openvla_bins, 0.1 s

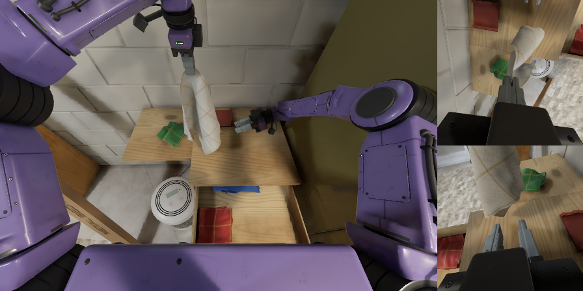R 89 -85 670, -88 28 38, 0 -81 58, 28. L -86 -232 445, 0 40 92, -3 92 -40, 2. Base. Head 0 54. Camera 1531, 0 -58 -81

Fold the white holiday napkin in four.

128 128 128 128 128 128 77 128 128 128 128 135 145 0 128 128 128 128 128
